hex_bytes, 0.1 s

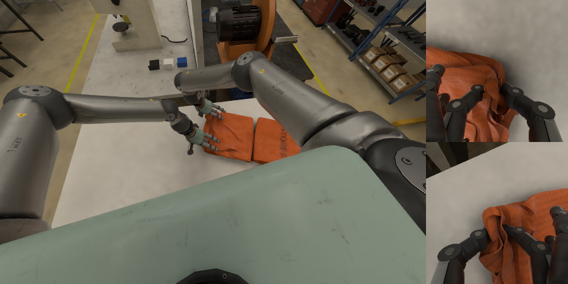R -13 685 526, 34 90 26, 92 -26 -29, 6, tips 0 -12 144, 23 79 145, 0 12 146, -23 78 145. L -49 684 323, 34 94 4, -92 32 23, 3, tips 0 12 146, 23 -78 145, 0 -9 147, -23 -77 145. Base. Camera 736, 0 90 44, 100 0 0

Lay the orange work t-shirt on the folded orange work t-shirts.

8218217C18367EA7FDFFE8008008008008008008008008008008008008057DE7B37DB81A802FFF800800800800800800800800800800800800800800800
